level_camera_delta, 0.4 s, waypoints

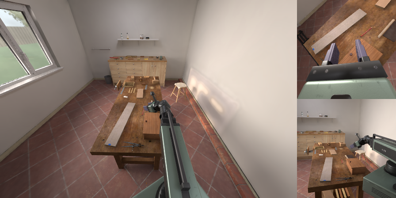R -8 521 637, -64 50 58, 68 0 74, 47. Base. Camera 808, 0 57 82, 100 0 0

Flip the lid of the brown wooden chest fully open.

R500605500502500502500
